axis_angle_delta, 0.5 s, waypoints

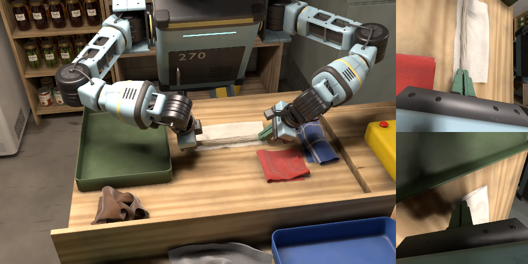R 431 -95 23, -42 22 -88, -90 0 43, 2. L 435 124 24, -40 -46 -80, -92 16 37, 2. Base. Camera 1396 -199 832, -78 10 -62, 14 99 -1

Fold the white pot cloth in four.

right position: 0.1 0.0 0.3; rotation: -0.76 0.32 -0.57 0.1; gripper: 1.2
left position: 0.1 0.1 0.3; rotation: 0.78 0.36 -0.51 0.2; gripper: 1.3
base: 0.1 0.0 0.0
